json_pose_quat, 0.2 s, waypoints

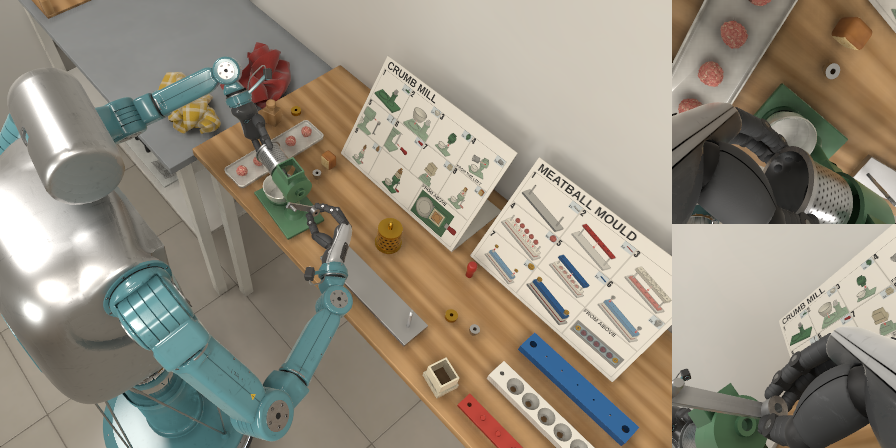R 482 -113 1008, 5 100 -4, 96 -4 26, 12, tips 16 32 124, 24 59 125, 7 60 125. L 511 102 1006, -19 -97 -14, -5 -13 99, 53, tips 15 -13 124, 24 -80 125, 6 -80 125. Base. Camera -13 -752 2150, 37 42 -83, 76 -65 1
{"right": {"position": [0.482, -0.113, 1.008], "rotation": [0.405, -0.452, -0.562, -0.561], "gripper": 0.012, "thumb": [0.016, 0.032, 0.124], "index": [0.024, 0.059, 0.125], "middle": [0.007, 0.060, 0.125]}, "left": {"position": [0.511, 0.102, 1.006], "rotation": [0.655, 0.749, -0.083, -0.057], "gripper": 0.053, "thumb": [0.015, -0.013, 0.124], "index": [0.024, -0.080, 0.125], "middle": [0.006, -0.080, 0.125]}, "base": [0.000, 0.000, 0.000]}

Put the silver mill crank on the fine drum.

{"right": {"position": [0.486, -0.094, 1.001], "rotation": [0.411, -0.485, -0.518, -0.572], "gripper": 0.000, "thumb": [0.018, 0.054, 0.116], "index": [0.022, 0.049, 0.121], "middle": [0.006, 0.049, 0.120]}, "left": {"gripper": 0.038, "thumb": [0.016, -0.041, 0.118], "index": [0.022, -0.063, 0.122], "middle": [0.006, -0.064, 0.121]}}
